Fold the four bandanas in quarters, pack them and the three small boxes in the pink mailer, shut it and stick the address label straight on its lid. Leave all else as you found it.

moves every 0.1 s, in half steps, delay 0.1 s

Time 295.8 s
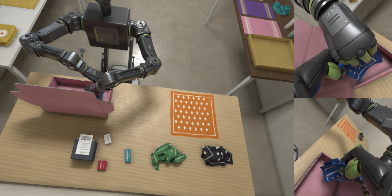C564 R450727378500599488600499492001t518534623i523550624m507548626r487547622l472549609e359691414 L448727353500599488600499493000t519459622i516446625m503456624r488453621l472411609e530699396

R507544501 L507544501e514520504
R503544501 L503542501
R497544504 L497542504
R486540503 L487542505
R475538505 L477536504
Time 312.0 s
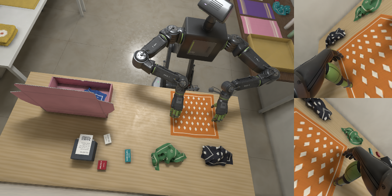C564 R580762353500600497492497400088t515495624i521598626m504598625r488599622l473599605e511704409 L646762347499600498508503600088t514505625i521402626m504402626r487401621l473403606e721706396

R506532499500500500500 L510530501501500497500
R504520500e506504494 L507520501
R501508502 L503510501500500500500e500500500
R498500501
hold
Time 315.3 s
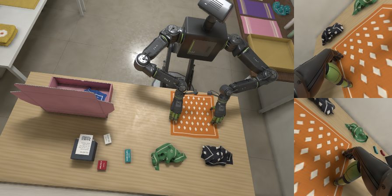C564 R581770352500600500492500400088t515495624i521598626m504598625r488599622l473599605e513706407 L647770347500600499508501600088t515505625i521402626m505401625r487401621l473402606e721709397

Lm499499500
Rm500500501
hold
hold
Rt500505500i500496500m500495500r500496500l500496502 Lt501493500i500504499m500505500r500505500l500505502
Lt500493500
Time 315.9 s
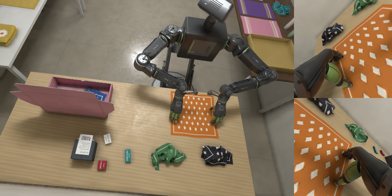C564 R581770352500600499492499400087t515495624i521597626m504598625r488598622l473598606e513706407 L647770347500600498508502600087t515504624i521403626m504401625r487402621l473404606e721709397

Ri500496500r500496500l500496502 Li500504499m500505500r500505500l500505502
Rt500506500i500496499m500495500r500496500l500496502 L501508502t500492500i500506500m500506500r500505500l499506501
Rt500507501i500496500m500494501r500496500l500496502 Lt500492501i500507501r500505500l499504500
Rt501507501i500495500r500496500l500496501 Lt500492501i500507501m500506501r500505500l499503500
R499510503t501508500i500494500m500495500r500496500l500496501 Li500506500m500506500r500505500l499499499
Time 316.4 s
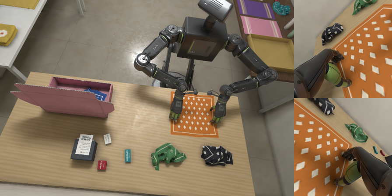C564 R581770352500600499492499400078t514498624i521590625m504593625r488591622l473590609e513706407 L647770347500600498508502600074t514499624i521412626m504408625r488411621l473417611e721709397

Rt501506500m500495500r500496500l500496500 Li500504500r500505500l499497498
R499510503t501507500i500495500m500495500r500496500l499499499 Li500504500m500505500r500505500l499496498
Rt501508500i500494500m500495500r500496500l499501499 Li500505500m500505500r500505500l499492498
R498508501m500495500r500495500l499503498 Lm500505500r500505500
Rt500508500i500495500m500495500r500495500l499503498 L501508502i500505500m500505500r500505500
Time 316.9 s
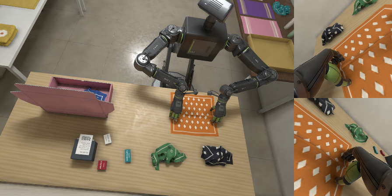C564 R581770352500600500492500400065t515504624i521582625m504586625r488585622l474582611e513706407 L647770347500600499508502600066t514498624i521418625m504416625r488419621l472412610e721709397

Rt500508500i500495500m500495500r500495500l499503498 Lt501499500i500505500m500505500r500505500
Rt500508501i500495500m500495500r500495500l499508498 Li500505500m500505500r500505500
Rt500508501i500495500m500495500r500495500 Li500505500m500505500r500505500
Ri500495500m500495500r500495500 Li500505500m500504500r500505500
Ri500495500m500495500r500495500 Li500505500m500504500r500505500
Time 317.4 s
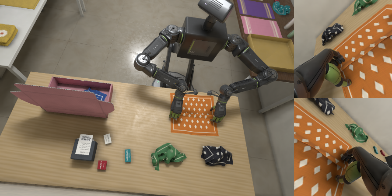C564 R581770352500600500492500400054t514508624i521576625m504579625r488577622l473590609e513706407 L647770346500600498508502600060t514498624i521423625m504423625r488427621l472410609e721709397

Ri500495500m500495500r500494500 Li500505500m500504500r500505500
Ri500495500m500495500r500494500 L501510502i500505500m500504500r500505500
R498508501t501506500i500496500m500495500r500494500 L499510503502500499500i500505500m500504500r500505500
Ri500496500m500495500r500494500 L500510504i500505500m500504500r500505500
Rt501506500i500496500m500495500r500494500 Li500506500m500504500r500505500
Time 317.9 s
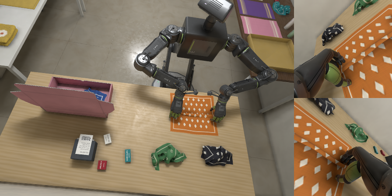C564 R581770352500600500492500400047t514509624i521570625m504572625r488569622l473590609e513706407 L647770346500600498507502600055t515498624i521427626m504429625r488434621l472410609e721709397

Rt501506500i500496500m500495500r500494500 Li500506500m500504500r500505500
Rt501507500i500496500m500495500r500494500 Li500506499m500504500r500505500
Ri500496500m500495500r500494500 Li500506499m500504500r500505500
Rt500507500i500496500m500495500r500494500 Li500506500m500504500r500505500
Rt500507500i500496500m500495500r500494500 Lm500504500r500505500
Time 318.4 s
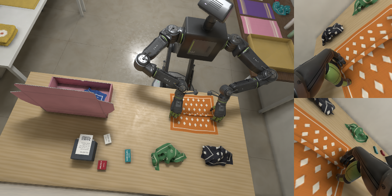C564 R581770352500600500492500400037t515512624i521564625m504565625r488559622l472590609e513706407 L647770346500600498507502600048t515497624i521434625m504435625r488441622l472410609e721709397

Ri500496500m500495500r500494499 Li500504500m500504500r500505500
Rt501507500i500495500m500495500r500494499 Li500505500m500504500r500505500
Rt501508500i500495500m500495500r500494500 Li500505500m500504500r500505500
Rt501508500i500495500m500495500 Li500505500m500504500r500505500
Rt501508500i500495500m500495500r500496500 Li500506500m500504500r500505500
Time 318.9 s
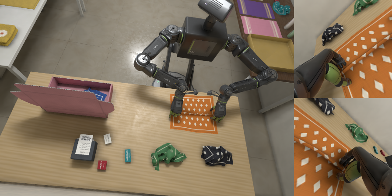C564 R581770352500600500492500400026t514516625i521557625m504557625r488550622l472590609e513706407 L647770346500600498507502600042t515497624i521439626m504441625r488449622l472410609e721709397

R498508501t501509500i500495500m500495500 Li500506500m500504500
Rt501509500i500495500m500495500 Li500502500m500504500
R498506501t501509500i500495500m500495500 Li500499499m500504500
Rt501510500i500495499m500494500 Li500498500m500505500
R498508501t500510500 Lm500505500
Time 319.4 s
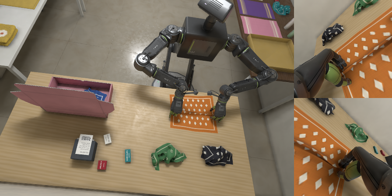C564 R581770352500600500492500400010t515523625i521548625m504549626r488547622l472590609e513706407 L647770346500600498507502600036t515497624i521443625m504448625r488453622l472410609e721709397

Rt500510499 L502508503m500504500
Rt500511499 Lt500494500i501500500m500499500r500498500
Rt500510499 L502510503t501481500i500506498m500502499
Rt501509498i500499500m500498499 Lt501469496i499512495m500505497r500499500l501501500
R498508501t502522493i499491497m501495497 Lt502460492i499517493m501510496r500501500
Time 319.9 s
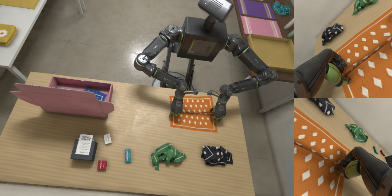C564 R581770352500600500492500400002t515530625i521548625m504547626r488547622l472590609e513706407 L647770347500600499508501600019t515485624i521449623m504453624r488452622l472410609e721709397

Rt504533487i498484493m501492495l500499500 Lt503466491i499516494m501509496l500501500
Rt504535484i498483491m501491494 L500504500i499512497m500506498l500502501
Rl500499500 L501506502i498512496
Rl500498501 Lt502478493i499514494
R497508504t503532485i498482491l500497501 L499508503t502476492i499514493l500499500
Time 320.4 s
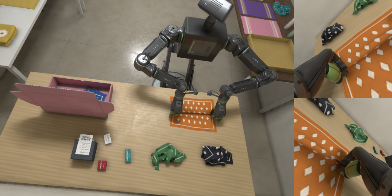C564 R581770352500600499492499400000t516535624i520548625m505547626r488547622l472589609e513706407 L647770347500600499508501600000t516471622i520456623m506458623r488453622l472413610e721709397

R499510503l500498500 Lt502475491
Rl500501500
Rl500501500 L502510503t502474491
Rl500499500
Rl501500500 Lt502474490
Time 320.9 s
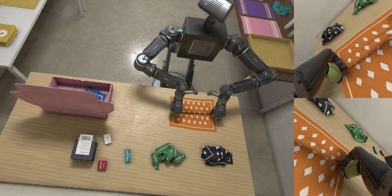C564 R581770352500600499492499400000t517535624i521548625m505548626r488547622l472586610e513706407 L647770347500600498508502600000t516470623i521456623m506457623r488453622l472412610e721709397

L501508502
Rl500501500
hold
Rl500501500
hold
hold
L501510502502500499500
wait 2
L501508502
R499510503503500501500
hold
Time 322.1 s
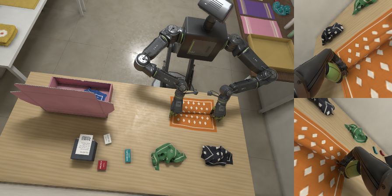C564 R581770352500600499492499400000t517535624i521548625m505547625r488547622l472588609e514706407 L647770347500600499507501600000t516470623i521456623m506457623r488453622l472412610e721709396

hold
R497508504
R497508504502500499500
hold
R499510503
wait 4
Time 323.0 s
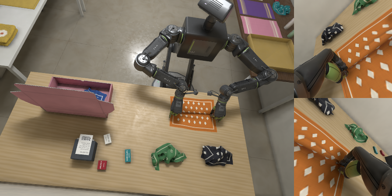C564 R581770352500600500492500400000t517535624i521548625m505547625r488547622l472588609e513706407 L647770347500600499507501600000t516470623i521456623m506457623r488453622l472412610e721709396

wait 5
R498496505 L501498502
R498484505 L500484504
R500466504 L500464504
R501450506 L500448504
R500444509 L499444507
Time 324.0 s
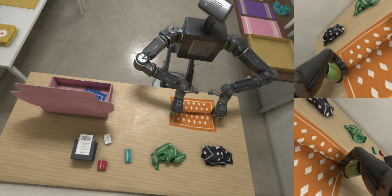C564 R581765352500600500492500400000t516535624i521548625m505547625r488547622l472588609e513704407 L647765347500600499508501600000t516470623i521456623m506457623r488453622l472412610e721707397

R501446511 L499446507
R500446512e496468505 L500448509502500499500
R500446512502500499500e497464506 L499446510
R502446515e497470506 L501446513e502472503
R502448520 L501448518e503470505
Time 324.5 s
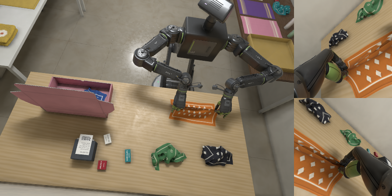C564 R581749355500600501492501400000t516535624i521548625m505547625r488547622l472588609e511695409 L647749349500600500507500600000t516470623i521456623m506457623r488453622l472412610e722699398

R502446520 L501446518
R502456524 L501456522502500499500
R504456528 L502458524
R503462530 L502462529
R503466539 L503466537
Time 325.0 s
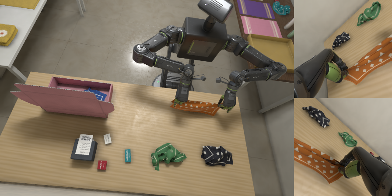C564 R582737362500600501492501400000t516535624i521548625m505546625r488547622l472588609e510689411 L648737355500600500507500600000t516470623i521456623m506457623r488453622l472412610e723693399

R504470544 L503470542
R503478537 L502478536
R501486527e497486506 L503486526
R501492513502500499500 L502494512
L500496504
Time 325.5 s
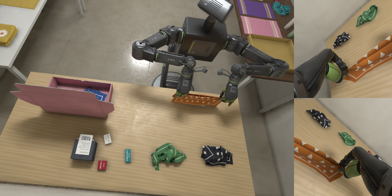C564 R582732370500600501492501400000t516535624i521548625m505546625r488547622l472588609e509686413 L648732363501600500507500600000t516470623i521456623m506457623r488453622l472412610e725691401

R501500502
L499498503
hold
hold
hold
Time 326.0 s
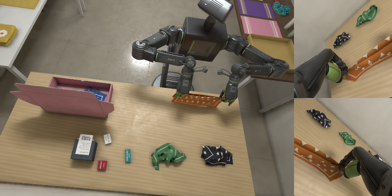C564 R582732370500600501492501400000t516535624i521548625m505546625r488547622l472588609e509686413 L648732363501600501507499600000t516470623i521456623m506457623r488453622l472412610e725691401

hold
hold
hold
hold
hold
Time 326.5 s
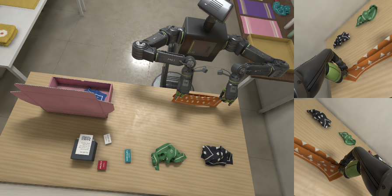C564 R582732370500600501492501400000t516535624i521548625m505546625r488547622l472588609e509686413 L648732363501600501507499600000t516470623i521456623m506457623r488453622l472412610e725691401

hold
hold
hold
hold
hold
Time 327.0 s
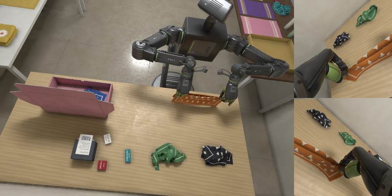C564 R582732370500600501492501400000t516535624i521548625m505546625r488547622l472588609e509686413 L648732363501600501507499600000t516470623i521456623m506457623r488453622l472412610e725691401

hold
hold
R500506509 L500506509
R502516515497498499500 L500516516
R501528513 L500528512498500501500
R499534503 L499534503
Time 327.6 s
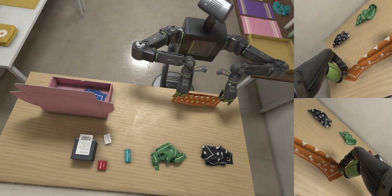C564 R582736372500600500493500400000t516535624i521548625m505546625r488547622l472588609e508688413 L648736365500600500508500600000t516470623i521456623m506457623r488453622l472412610e726693402

R498536488 L499536489
R496536477 L499534478
R497534474498500501500 L497534474
R498532476 L498534476
R498532476 L498532476e497510495
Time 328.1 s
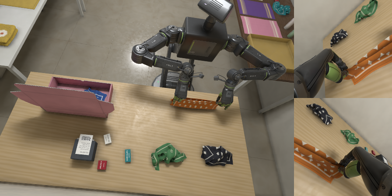C564 R582746366500600500493500400000t516535624i521548625m505546625r488547622l472588609e509694412 L648746359500600500508500600000t516470623i521456623m506457623r488453622l472412610e725698400

R497532474 L497530474
R497532474 L497530474
R497530474e510510492 L499532473
R498530471 L498530471
R498528471 L498528471
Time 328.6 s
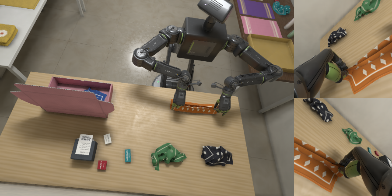C564 R582755359500600500493500400000t516535624i521548625m505546625r488547622l472588609e510697410 L647755352500600500508500600000t516470623i521456623m506457623r488453622l472412610e723701398

R496528472 L498526471
R495528471 L498528471
R496526468 L497526470e485508490
R497526470 L496526468
R498522467 L495522466
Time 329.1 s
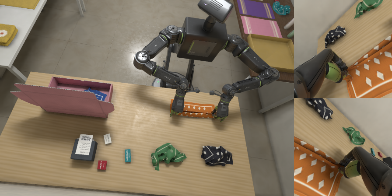C564 R581763349500600500493500400000t516535624i521548625m505546625r488547622l472588609e513702407 L647763342500600500507500600000t516470623i521456623m506457623r488453622l472412610e719705395

R496522468 L496522468
R497514474 L499512473
R497508483 L499508482
R498502492
L500500500
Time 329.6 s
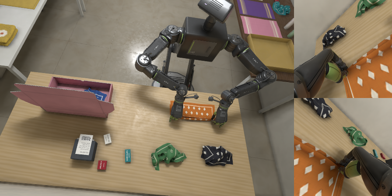C564 R580767342500600500493500400000t516535624i521548625m505546625r488547622l472588609e515705405 L646767336500600500507500600000t516470623i521456623m506457623r488453622l472412610e716708393

R501498502
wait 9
R500498496i497482491 L501500497
R500496491501500502500t501520491i499492496m499501498r499508502l500500499 L501498493t501484495i499504498m499498500r499492502
R500496491t499496500i500517503m498517502r498521503l500499500 L498498492t499503500i501481503m498478503r498475503l501503500
R498496492t499476501i500529501m499533501r497534501l500499500 L497496490t498519502i501465503m500462503r498464502l500501500
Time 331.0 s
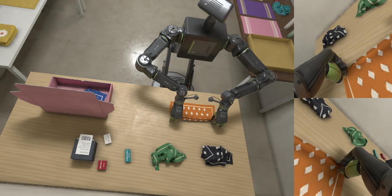C564 R580767341500600500493500400000t516537623i522550625m505548625r488551623l472587610e516705405 L646767335500600500507500600000t517468623i521454624m506455624r487449623l472412610e716708393

R498496492t499469502i499532500m500535501r498531500 L499494489t499526502i500467501m499468502r500475499
R500496491t499477501i499521499m500522499r500518498 L500494491t499519501i499482499m499484499
R501496493i499510499l500503499 L500496491i499490499m499492499r501494498
R501496493r502501498l499504499 L500496491
R500496491l499504499 L498496492
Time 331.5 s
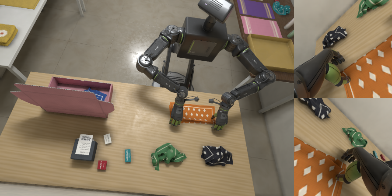C564 R580767338500600500493500400060t515509625i521583626m504584625r486585622l473583611e517705404 L646767331500600500507500600057t515491624i521418626m504418626r487417622l473417611e714708392

R498496492 L498496492
R498496492 L500496491
R500496491l500503499 L499496494
Rl500502499 L500496496
Rl499503499
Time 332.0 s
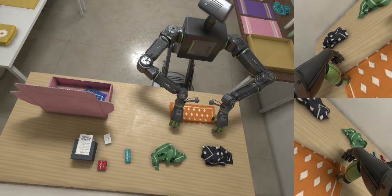C564 R580766335500600500493500400060t515509625i521584626m504585625r487585621l473585610e518705403 L645767329500600500507500600060t515491624i521416626m504416626r487415622l473417611e713708391

Rl499502499
Rl499503499 L499498503
Rl500502499
Rl499503499
Rl499504499
Rl499504499
L499498503
